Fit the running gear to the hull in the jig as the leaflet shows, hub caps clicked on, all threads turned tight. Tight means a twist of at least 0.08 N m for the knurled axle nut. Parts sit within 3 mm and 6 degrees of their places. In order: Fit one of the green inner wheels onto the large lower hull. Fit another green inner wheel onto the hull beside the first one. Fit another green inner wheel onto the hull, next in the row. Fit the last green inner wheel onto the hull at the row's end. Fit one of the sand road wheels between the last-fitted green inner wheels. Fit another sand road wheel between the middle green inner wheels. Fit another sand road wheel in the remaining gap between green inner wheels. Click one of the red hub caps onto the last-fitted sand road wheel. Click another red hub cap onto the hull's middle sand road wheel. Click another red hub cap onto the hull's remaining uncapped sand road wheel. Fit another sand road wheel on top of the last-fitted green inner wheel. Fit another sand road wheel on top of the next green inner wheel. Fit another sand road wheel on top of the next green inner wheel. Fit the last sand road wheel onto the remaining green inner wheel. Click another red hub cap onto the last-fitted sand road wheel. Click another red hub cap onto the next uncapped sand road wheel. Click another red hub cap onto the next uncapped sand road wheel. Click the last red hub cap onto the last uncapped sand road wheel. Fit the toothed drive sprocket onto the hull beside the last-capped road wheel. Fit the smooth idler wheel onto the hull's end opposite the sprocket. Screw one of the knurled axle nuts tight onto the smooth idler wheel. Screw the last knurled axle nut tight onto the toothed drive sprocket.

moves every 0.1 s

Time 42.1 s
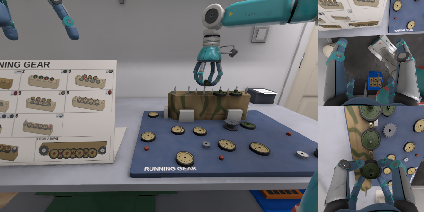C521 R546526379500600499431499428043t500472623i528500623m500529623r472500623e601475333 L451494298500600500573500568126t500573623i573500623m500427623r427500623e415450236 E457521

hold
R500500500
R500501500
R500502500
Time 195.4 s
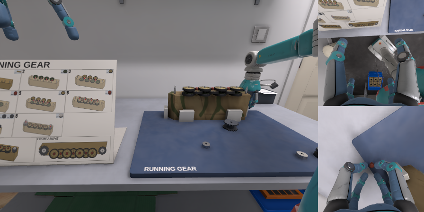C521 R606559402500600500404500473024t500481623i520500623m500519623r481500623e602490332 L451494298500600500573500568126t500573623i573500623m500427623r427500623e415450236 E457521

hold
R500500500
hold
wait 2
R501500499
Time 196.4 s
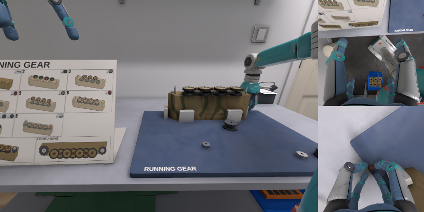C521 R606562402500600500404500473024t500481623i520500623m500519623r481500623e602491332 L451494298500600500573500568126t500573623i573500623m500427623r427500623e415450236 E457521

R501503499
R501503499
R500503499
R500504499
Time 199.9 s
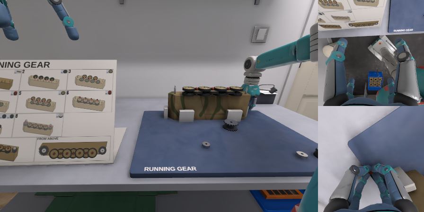C521 R606565402500600500404500473007t500492623i508500622m500512623r488500622e601493332 L451494298500600500573500568126t500573623i573500623m500427623r427500623e415450236 E457521

R501494499
R501487499
R500476499i494501497m499487493r510501495
R500467499
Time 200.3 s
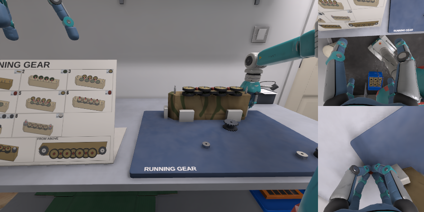C521 R606559402500600500404500473007t500492623i509500622m500512623r488500622e603489331 L451494298500600500573500568126t500573623i573500623m500427623r427500623e415450236 E457521

R500458499
R498452498500498500500
R491452493499493500500
R484456487499487500500
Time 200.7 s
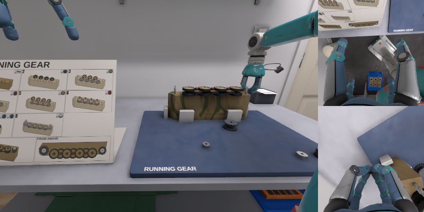C521 R604540400500600499405500468007t500492623i509500622m500512623r488500622e607477329 L451494297500600500573500568126t500573623i573500623m500427623r427500623e415450236 E457521

R476463480500485501500
R469470475500484501500i494501497m499487493r510501495
R464479472499484501500i493501496m499486492r510501494
R463486472499485501500t500508496i491501495m499485491r512501493
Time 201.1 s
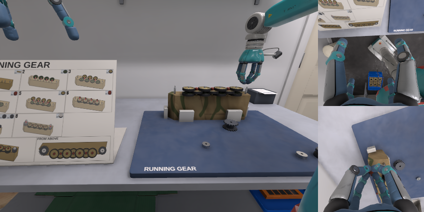C521 R591527390500600499416500446007t500491623i509500622m500512623r488500622e610459322 L451494297500600500573500568126t500573623i573500623m500427623r427500623e415450236 E457521

R467490474499485501500t500509495i490501494m499483490r513501492
R473493478499485501500i490501494m499483490r513501492
R482497484500489501500t500508496i492501496m499486492r511501494
R489499490500493500500t500506498i495501498m499488494r509501496
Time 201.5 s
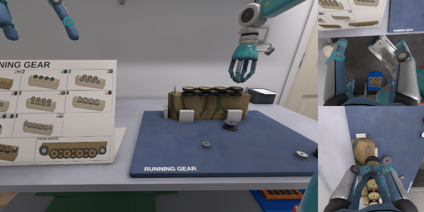C521 R579525381500600499428499430006t500492623i508500622m500511623r488500622e608448319 L451494298500600500573500568126t500573623i573500623m500427623r427500623e415450236 E457521

R495501495i495501498m499488494r509501496
R499502499t500506497i494501497m499487493r509501496
R500503500i494501497m499487493r509501495
R500502500i494501497m499487493r509501495
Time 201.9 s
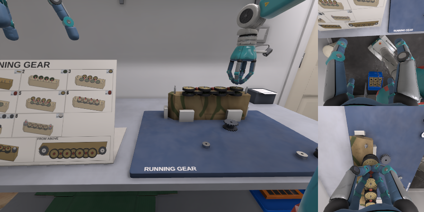C521 R577526380500600498430499428007t500491623i509500623m500512623r488500622e608448319 L451494298500600500573500568126t500573623i573500623m500427623r427500623e415450236 E457521

Ri494501497m499487493r509501495
Ri494501497m499487493r509501495
Ri494501497m499487493r509501496
Ri494501497m499487493r509501496
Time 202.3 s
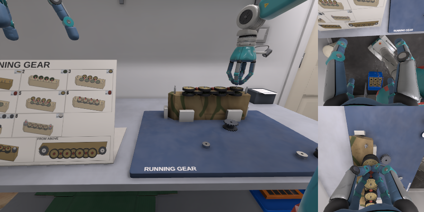C521 R577526380500600498430499428007t500491623i509500623m500512623r488500622e608448319 L451494298500600500573500568126t500573623i573500623m500427623r427500623e415450236 E457521

Rt500508496i492501496m499485492r511501495
R501501500t500510494i489501494m498482490r514501492
R501502500i489501494m498482489r514501492
R500503500i489501494m498482489r514501492
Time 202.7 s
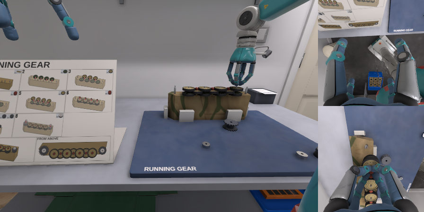C521 R578527380500600498430499428006t500492623i508500622m500511623r488500622e608449319 L451494298500600500573500568126t500573623i573500623m500427623r427500623e415450236 E457521

R500503499i489501494m498482489r514501492
R501504499i489502494m498482489r514501492
R501504499i489502494m498482489r514501492
R501506499t499511493i488502492m498480487r517502490
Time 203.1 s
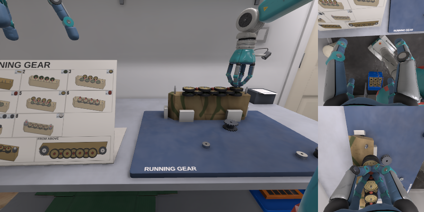C521 R577528380500600499430499428006t500492623i508500622m500511623r488500622e608450320 L451494297500600500573500568126t500573623i573500623m500427623r427500623e415450236 E457521

R501508499t499513492i486502491m498478485r519502488
R502509499t499514491i484502490m498476483r521502486
R502510499t499513492i485502491m498477485r520502487
R502511499t499513492i485502491m498477485r520502487
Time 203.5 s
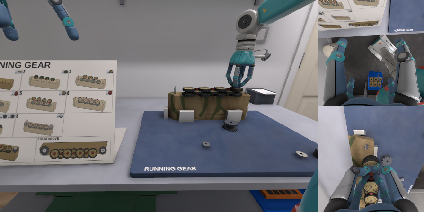C521 R577529380500600499430500428005t500493622i508500621m500511622r489500621e609451320 L451494297500600500573500568126t500573623i573500623m500427623r427500623e415450236 E457521

R502512499t499513492i484502491m498477485r519502488
Rt500514491i481500487m500478486
R501500501500500500500
R501500500499500500500
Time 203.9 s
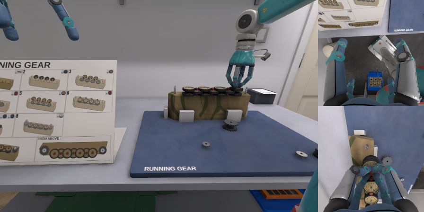C521 R577529380500600499430500428005t500493622i508500621m500511622r489500621e609451320 L451494298500600500573500568126t500573623i573500623m500427623r427500623e415450236 E457521

hold
hold
hold
hold
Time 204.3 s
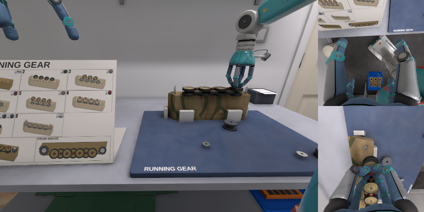C521 R578530380500600499430499428005t500493622i508500621m500511622r489500621e609451320 L451494298500600500573500568126t500573623i573500623m500427623r427500623e415450236 E457521

R500500499t500511494i485500491m500482490r516500491
R500499499t500504498i494500497m500493497r506500497
Rt500499500i501500500m500501500r499500500
R500498499t500498500i502500500m500502500r498500500
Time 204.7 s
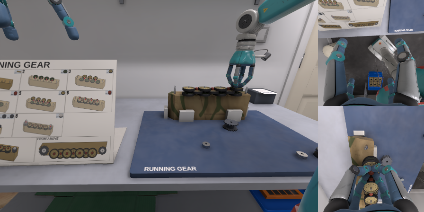C521 R578530380500600499430499428007t500491623i509500622m500512623r488500622e608451320 L451494298500600500573500568126t500573623i573500623m500427623r427500623e415450236 E457521

R500496499t500497500i502500500m500503500r498500500
R500493500t500498499
R500491500
R501492500t500498500i502500500m500499500
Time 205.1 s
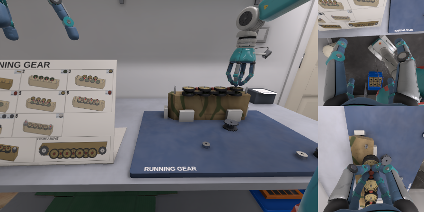C521 R577528380500600499430499428013t500489622i511500622m500515623r486500622e608449319 L451494298500600500573500568126t500573623i573500623m500427623r427500623e415450236 E457521

R501495499t500497501i503500501m500500501
Ri503500501m500501500r499500501
Rt500498501i503500501m500501500
hold
Rt500504500i497500500m500496500r503500500
